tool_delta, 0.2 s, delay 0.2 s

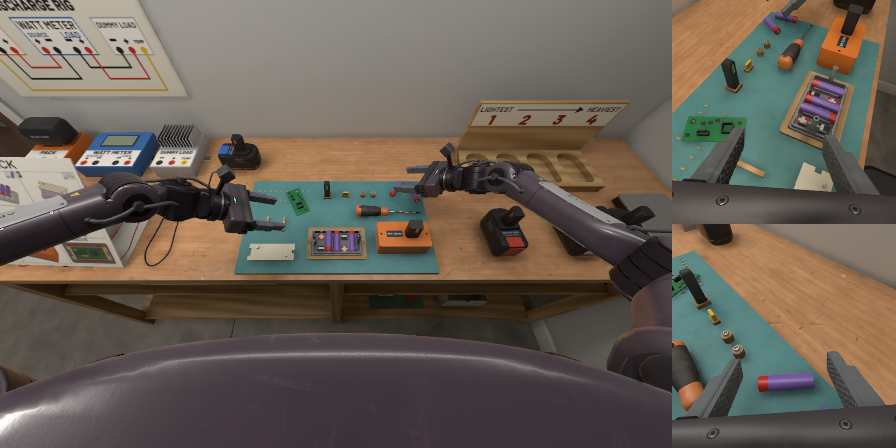R 212 572 519, -70 53 48, 57 0 82, 79. L -153 508 346, 74 62 27, 35 0 -94, 73. Base. Head 0 58. Camera 1529, 0 85 53, 100 0 0

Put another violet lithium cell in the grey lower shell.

R485500509500500500500 L500500500500500500500 B500500500 E499500
